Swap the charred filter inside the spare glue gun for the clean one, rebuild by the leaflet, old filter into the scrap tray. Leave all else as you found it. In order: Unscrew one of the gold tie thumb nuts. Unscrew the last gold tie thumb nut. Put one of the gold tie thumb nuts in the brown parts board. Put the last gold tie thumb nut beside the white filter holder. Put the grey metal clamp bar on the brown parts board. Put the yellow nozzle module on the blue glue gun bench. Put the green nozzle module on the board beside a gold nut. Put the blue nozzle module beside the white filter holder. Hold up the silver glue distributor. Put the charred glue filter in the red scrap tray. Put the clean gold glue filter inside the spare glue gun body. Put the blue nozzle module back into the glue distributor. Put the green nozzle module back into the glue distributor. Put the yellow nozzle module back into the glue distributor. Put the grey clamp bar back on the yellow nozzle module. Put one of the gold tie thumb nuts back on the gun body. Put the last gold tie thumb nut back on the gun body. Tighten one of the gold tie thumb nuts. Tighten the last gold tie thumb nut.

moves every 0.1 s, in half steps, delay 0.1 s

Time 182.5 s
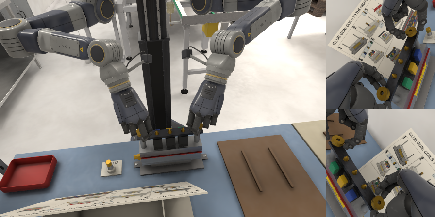C544 R480611344500600500547500412030t515524624i524570626m506569626r490541564l478540558e392557393 L523611349500600501556499583030t515476625i524431625m507431625r490460565l478461558e599545417

R499500502500572500500r500499501l501500501 L500498500500572500500e500586494
R501500502500574500500e563492467 L499498502500574500500e484604483
R499498502500584500500l500499501 L499500502500584500500e461590467
R499498502502596501500 L501502502500596500500
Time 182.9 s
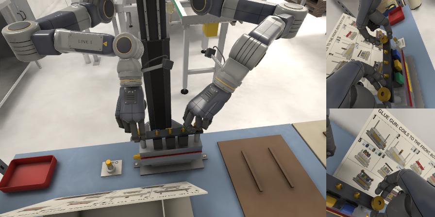C544 R481610344501600499493499400030t515524624i524570626m506569626r490540566l479540559e402557386 L523610349500600500591500541030t515476625i524431625m507431625r490460566l478461559e599562416

R499500502502602501500e603498464 L499502502500602500500
R499502504502604501500t500502501i500496500m500497500 L498500501498604499500t500497500i500502500m500503500
R499500504501592502500t500504501i500494500m500494500 L497498503498594499500t500494500i500504500m500505500
R498500506501574502500t500505500i500494500e574422493 L497496503499574498500i500504500m500505500e428474451
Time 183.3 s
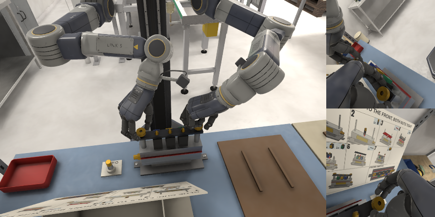C544 R481611344501600499426500433028t515525625i524568626m506568626r490540566l478539559e422558379 L523611349499600500594501466028t515474625i524431625m507432625r490460566l478461560e585568404

R498498506500546500500t500506500i500493500m500494500 L498496501499544498500t500495500i500505500m500505500
Rt500502499i500498499m500498499e518470501 Lt499500499i500505500m500500499
Rt501511497i499496498m500496498 L501498504t500495499i500501500m500502499
Rt502520494i498491497m499491496r500500497l501501498 L501498504501500498500t501485495i499504498m500507497r500500498l501500498
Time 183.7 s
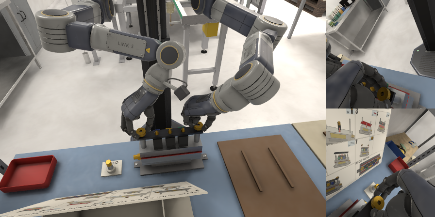C544 R481610344500600499410500456022t515527625i524564626m507565626r490540566l478539559e432547378 L523611349499600500581501442022t515473625i524436626m506435625r490460566l478461560e576565398

Rt503527490i498486495m499487494 Lt502479494i499506498m499510497r500500497
R499498502500498500500t502523492i498487496m499488495r500500497l501501497 L499498502500498500500t502481494i499507498l501499497
R499498502500464500500t502518495i498490497m500491497r500500497e481464507 L499498504498464499500r500500497
R498498501500420500500r500500497l500500498 L499498504499420498500m500510496r500500497l501500498
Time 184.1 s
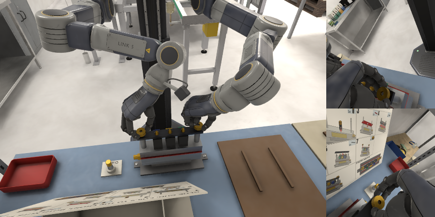C544 R481611344500600500412500452019t515530624i524563625m506564625r490540563l479540557e432547378 L523611348500600500584500445019t516470624i524436625m506436625r490460564l479460557e576565398

R499498504500398500500t502519494i498490497r500500497l500500498 L501498504500398500500t502480494i498508498m500510496r500500497l500500498e584516563
R499498502500394500500t502522492i498489496m500490495r500500497l500500498 L499498504499392502500t503478492i498509497m500512495r500500497l500500498
R499498502500398500500t502525491i498487496m500489495l500501498 L499498502500398500500t503475491i498511496m500513494r500500497l500500498
R499498502501406498500t502526491r500501497l500501498e412500534 L499498502500406500500t503476491l500499498e549480547
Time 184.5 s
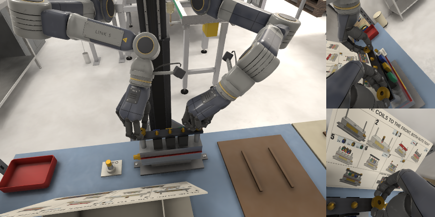C544 R481611344500600500469500405019t515529624i523563625m506563625r490540559l479540554e416540382 L523611349501600500598499518018t515469624i524436625m506435625r490460560l479460554e592568410

R499498502501412498500l500501498 L499498502499412502500r500499497l500499498
R499498502500418500500l500501498e435506534 L499496502498418501500m500513495l500499498
R499498502500422500500 L499496502500422500500e507464504
R499498502501426498500i498486495r500502499 L499498502500426500500
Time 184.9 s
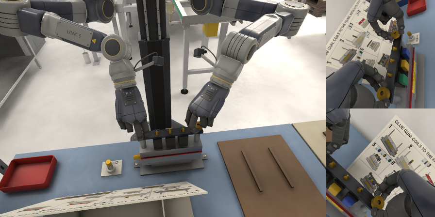C544 R480611344499600501534501406019t515529624i524563626m507563625r490541557l478542552e399540390 L523611349500600500567500574018t515469624i524436625m506436625r490459557l478459552e601562418

R501498502501432498500 L499498502500428500500r499499499l500499499
R501498502499434498500 L499498502500430500500
R501498502498432499500 L499496502500432500500
R502498501498430499500 L501498502500430500500r500498499
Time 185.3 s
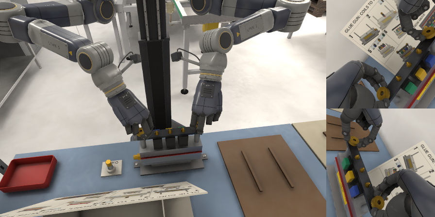C544 R480610344500600501577500436019t515529624i524563625m507563625r490542556l478542551e391546394 L523611349500600500520500598018t515469624i524436625m506436625r490458556l478458551e598557415

R502498501500428500500e511594489 L502498501500428500500e453492452
R501498502500420500500e535602478 L502498501500422500500t503482494i498508498m500510496
R501498502500408500500 L502498501500410500500t502483495i498507498
R501498502499400502500 L502498501500400500500t503481494i498508498e414506441
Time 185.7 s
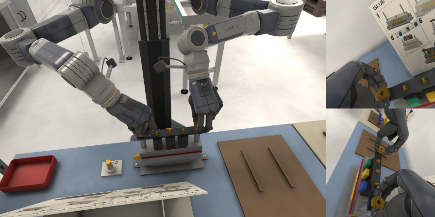C544 R480610344501600501599499489019t516529624i524563625m507563625r490542556l478542551e392564393 L523611349500600500463500593019t516470624i524436625m506436625r490457555l478458551e588555406

R501498502499394502500 L501498502500396500500t502478492i498510497m499512495
R501498502499398502500t501516495i499492497m499494497 L501498502501400498500t501486496i499506498m500507497
R501498502499416502500t500503500i500499500m500499500 L501498502502416499500t500497500i500501500m500501500
R501498502499456502500t500499500i500501500m500501500e550490483 L501498502500458500500t500501500i500498500m501498500e455394490
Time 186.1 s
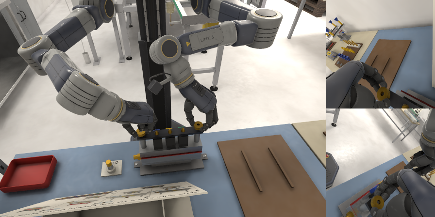C544 R480610344501600500580499560019t516529624i524564625m506563625r490542556l478542551e410567383 L523610349500600500409500542019t515470624i524437625m506436625r490457555l478458551e570559395

R501498504499528502500t499497500i499502500m500502500e477500508 L501498502500530500500t501502500i500497500m500497500e505354514
R498498506499584502500t499497500i499503500m500504500 L503496505499582502500t501504500i500496500m500497500
R496498505499604502500t500496500i500504500m500505500r500499501l500499501e409512544 L502500507502604501500m500497500
R501498504499606502500t500497500i500503500r500497503l500500503 L501500504502608501500t500502499m500498500
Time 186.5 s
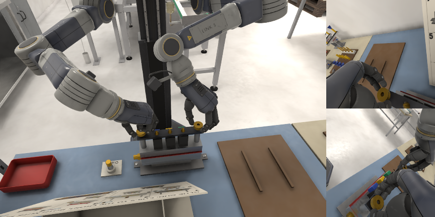C544 R480610344500600500594500534026t515526625i524567626m506566625r490542556l478542551e406567385 L523610348500600500425500566027t516474625i524433625m506432625r490457555l478458551e570541397

R503500503500600500500t500499500m500502500r500498506l500499504e438488537 L501500502502602501500r500501502l500501501
R503500503501592498500l501497504 L501500502499594502500t499501500r500504504l501503503
R499498502500584500500l501498504 L501498504499588502500i499499500r500501505l500501504
R499498504500578500500r500500502l501499504 L499498504499582502500r500501503l500501503e554514546
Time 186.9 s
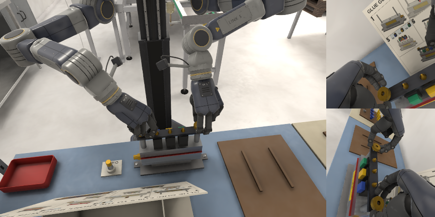C544 R481610344500600501592500462030t516524625i524569626m507569625r491540562l478539556e392565393 L524611349501600501489499599030t516476624i524432625m506431625r490459558l478460553e588540407

R499498504498576499500r500500502e498468499 L499498504499578502500r500500506l501501506
R501500502500574500500r500500502 L499498502499576502500
R501500502500572500500r500500502l500500501 L500498500497572503500r500500505
R501500502500570500500e532482474 L500498500497570503500r500500502
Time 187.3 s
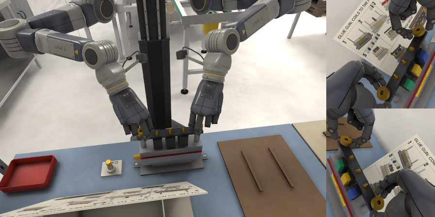C544 R480610344500600501557501418030t516524625i524569626m507569625r491540564l479539559e390558394 L523610349501600501545499589030t515476625i523431625m506431625r490460565l479461559e597543416

R502498501498570499500r500500502 L499498502499570502500
R500498500500572500500e553488467 L499498502500572500500e498592493
R499498502500574500500 L498498501498574499500e482610483
R499498502500584500500 L499500502500584500500
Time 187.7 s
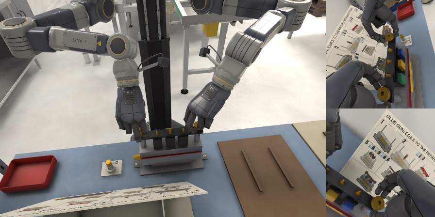C544 R480610344501600500506500400030t516524625i524569626m507569625r491540566l479539559e399555388 L523610349500600501585500553030t515476625i523431625m506431625r490460566l479461559e600557417

R499500502500596500500e594504461 L501500502500598500500
R499500502502604501500e603502466 L499500502498604499500
R499500504502604501500t499505500i500496500m500497500e602478474 L498500501498604499500t500496500i500503500m500504500
R498500506501590502500t499507500i500494500m500495500e589454485 L498496501500592500500t500494500i500504500m500505500
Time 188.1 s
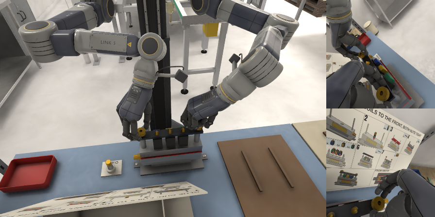C544 R481611344501600500438501422030t516524625i524569626m507569625r491540566l479539559e417555380 L524611349500600500598500482030t515476625i523431625m506431625r490460566l479461559e590567408

R499498504501572502500i500494500m500495500e570452494 L497496503500572500500t500494500i500504500m500505500
R499496504500542500500t500501500i500494500m500495500 L499498504499540498500t500495500i500504500m500501500
Rt502506498i499497499m500498499 L499498504499514498500t500500499i500504500
Rt503516495i499494498m499494497r499501498l500500498 Li500505500
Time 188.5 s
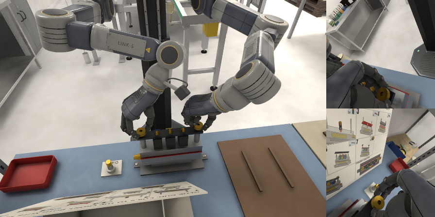C544 R481610344500600499410500456022t514527625i524563626m507565626r491540566l479539559e432547378 L523610349499600500581501442022t516472625i523435625m506434626r490460566l479461559e576564398

Rt503525491i498490496m499490495r500500497 Lt500493498i500501499m500504498
R499498502500496500500t502520494i498491497m499491496l501500497e504490501 L499498502501494498500t501482495i499505498m500508497r500500498l500499498
R499498502500460500500t502521493i498490496m500490496r500500497e479458509 L499498502501458498500t501478494i499506498m500509497r500500497l501500497
R497496503500416500500t501518495i499491497m500492497r500500497l501501497 L499498502498416499500i499508498
